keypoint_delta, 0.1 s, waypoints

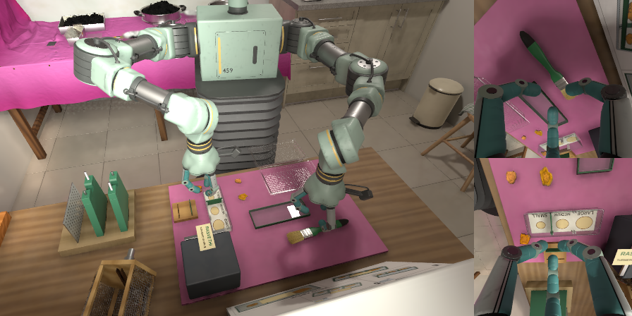R -86 592 529, 0 100 1, -31 1 -95, 20, tips 0 -18 147, 16 9 147, -15 9 147. L 211 608 451, 2 100 2, 21 2 -98, 42, tips 0 29 133, 24 -15 132, -25 -15 132. Base. Camera 688, 1 67 74, 100 -1 0

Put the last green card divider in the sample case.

R494499499507499500493499496i500500500m500500500 L500500500499499505501499496t500499500i500501499m500500500 B500500500
